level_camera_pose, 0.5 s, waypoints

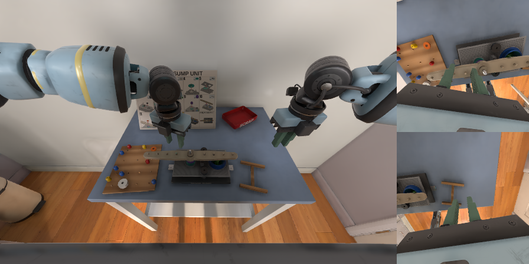R 262 327 270, 0 100 0, 99 0 11, 21. L -81 355 296, 0 100 1, 91 0 -41, 37. Base. Head 0 46. Camera 490, 0 72 69, 100 0 0
R566582317500600500599500511021 L480589324500600501591500459037 B500500500 E500500

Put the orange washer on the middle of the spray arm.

L454602337500600500591500459037
